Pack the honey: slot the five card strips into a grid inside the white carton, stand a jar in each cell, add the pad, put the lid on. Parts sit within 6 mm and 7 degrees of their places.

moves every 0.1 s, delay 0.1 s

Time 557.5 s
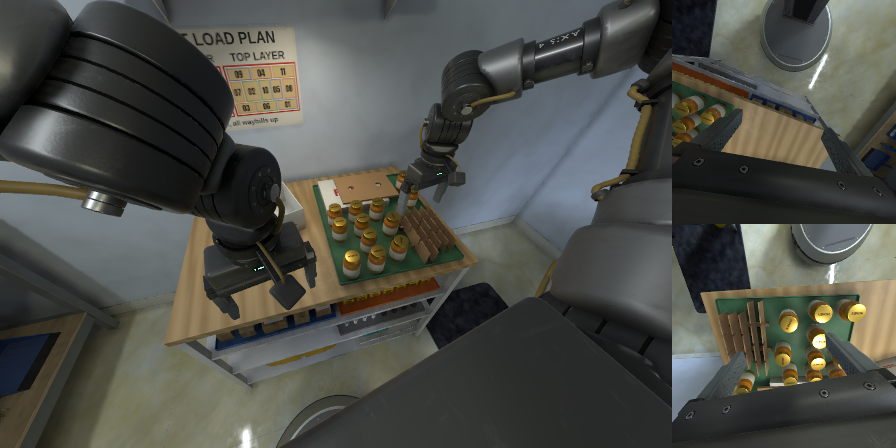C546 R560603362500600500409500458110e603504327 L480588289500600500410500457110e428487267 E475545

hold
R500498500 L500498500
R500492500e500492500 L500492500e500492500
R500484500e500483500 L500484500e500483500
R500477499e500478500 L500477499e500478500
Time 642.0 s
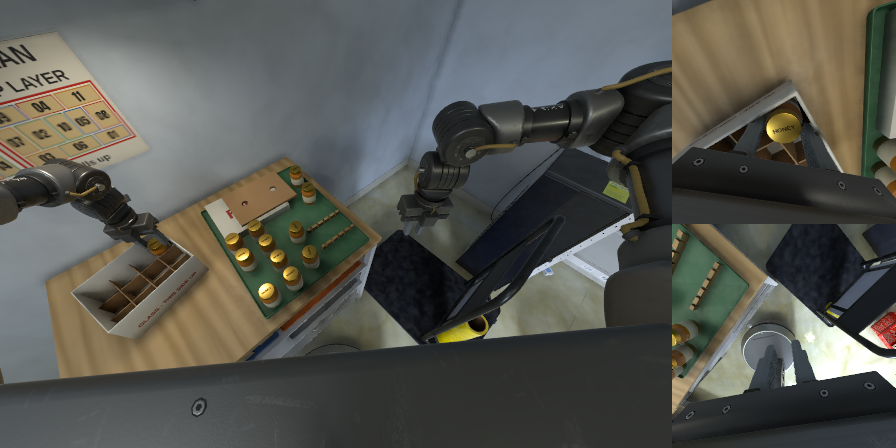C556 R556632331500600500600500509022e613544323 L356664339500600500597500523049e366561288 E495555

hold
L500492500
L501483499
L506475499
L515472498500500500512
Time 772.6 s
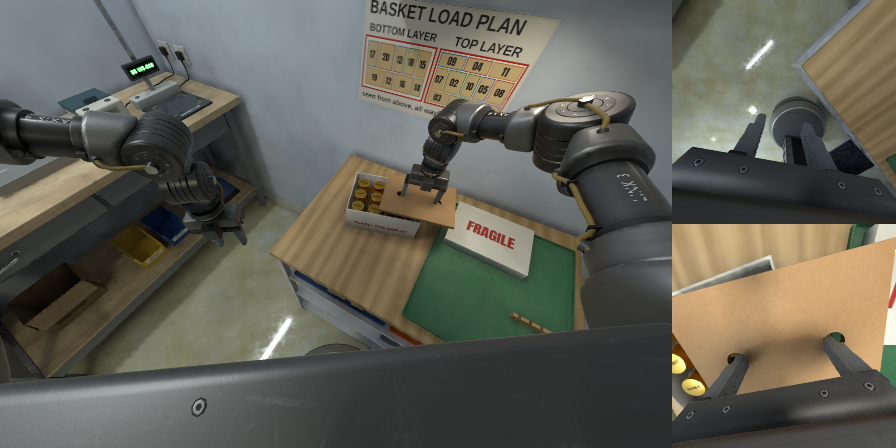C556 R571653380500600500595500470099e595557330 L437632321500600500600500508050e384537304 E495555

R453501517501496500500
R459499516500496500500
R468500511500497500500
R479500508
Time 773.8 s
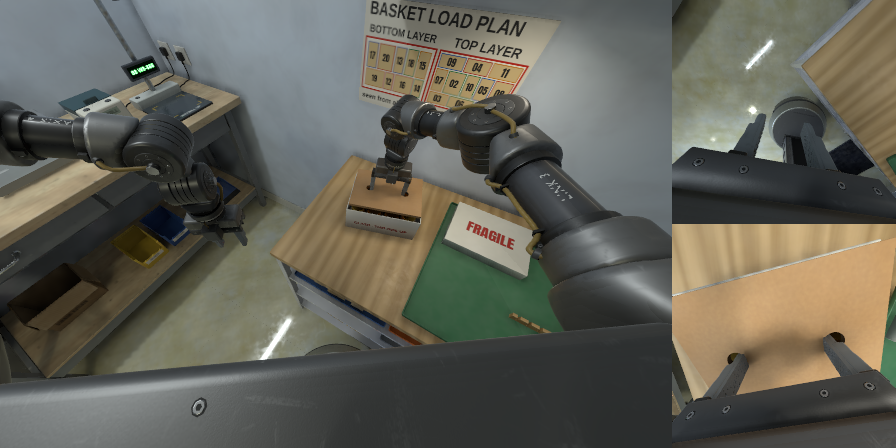C556 R550653387500600500597500476099e572560334 L436632321500600500600500508050e384537304 E495555

hold
R501500500
R502500500
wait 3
R500506500
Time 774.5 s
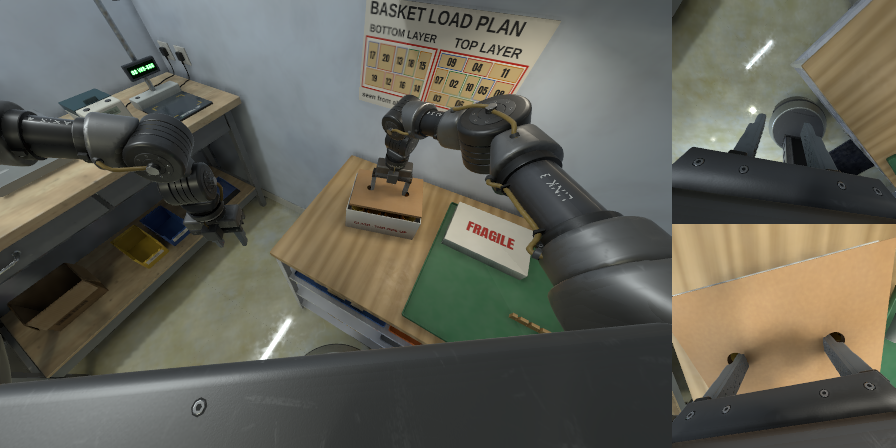C556 R551653387500600500597500476099e572560334 L437632321500600500600500508050e384537304 E495555

R501511499
R501514499
R501514500
R500513500
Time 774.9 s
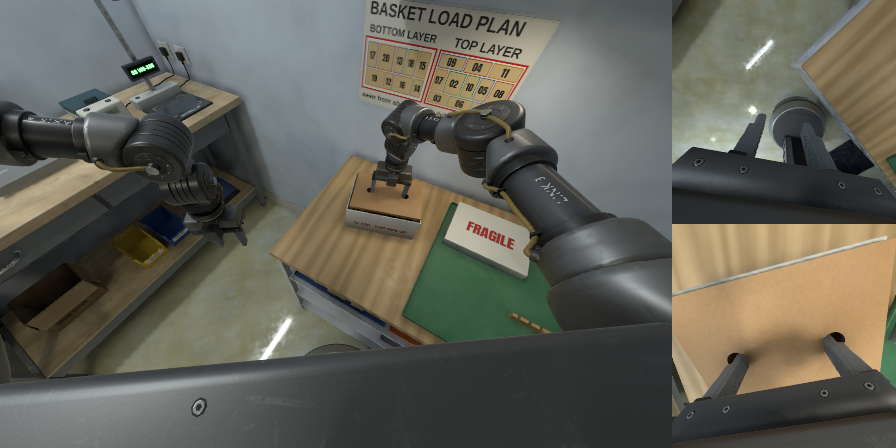C556 R551658387500600500597500476099e570564333 L437632321500600500600500508050e384537304 E495555

R500509500
hold
R500501500
R499501500
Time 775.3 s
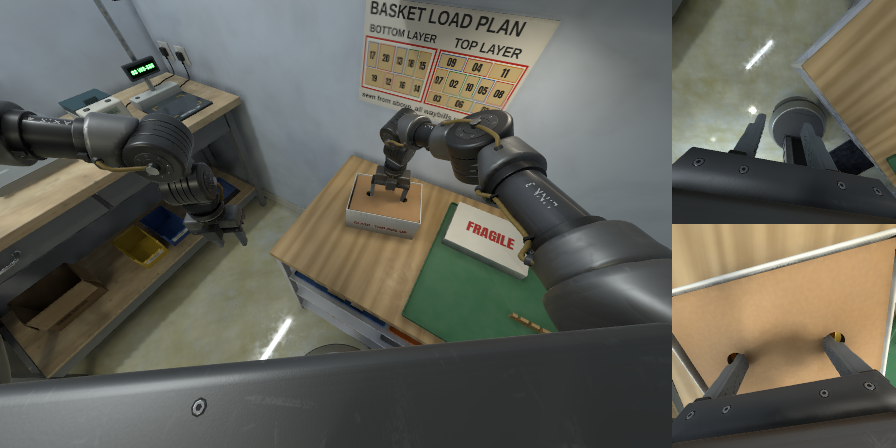C556 R551661387500600500597500476099e569566333 L437632321500600500600500508050e384537304 E495555

hold
R500500500
hold
hold
hold
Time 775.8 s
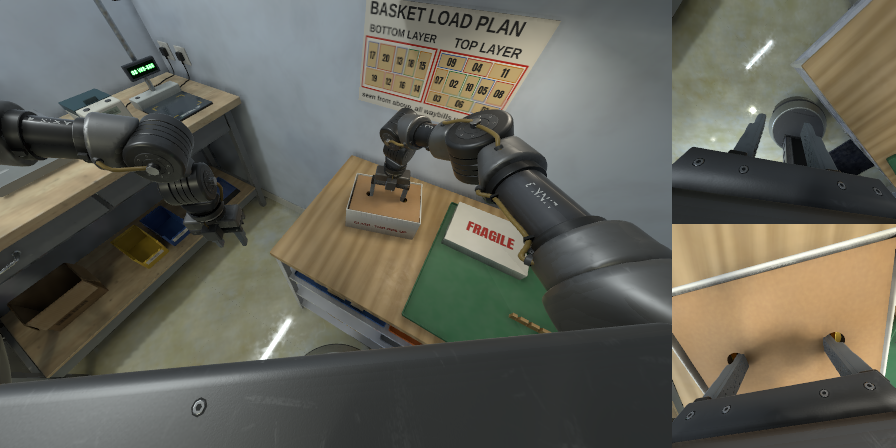C556 R551661387500600500597500476099e569566333 L437632321500600500600500508050e384537304 E495555

R500500500500500500511
hold
R500500500
hold
hold
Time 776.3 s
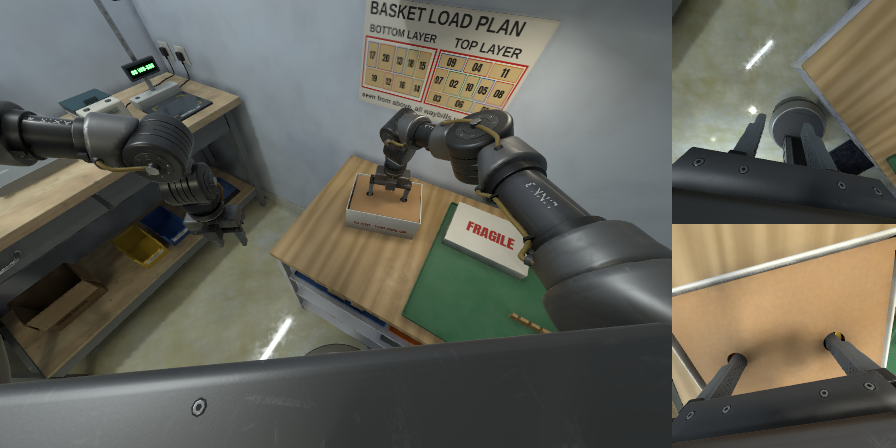C556 R551661387500600500597500476110e569566333 L437632321500600500600500508050e384537304 E495555

hold
R500492500 L504498502501503501460
R500483500 L509496505503508503460
R501477499501497499500 L516493509505513506460
R503475496502493498460 L522491512507518508470
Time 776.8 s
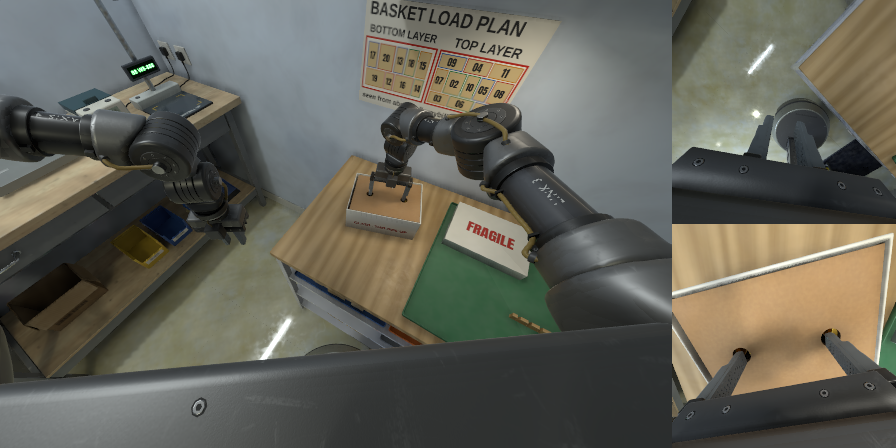C556 R551655387501600501598499478110e573561334 L440630323496600504600504498015e390535308 E495555

R505474491504487495460 L527489515508522509500e546477519
R507476487506480493460 L528489516508523510500e551473517
R507478486507476492460 L528488517508524510500e550480514
R507480485507475491460 L529488517509524510500e547486511
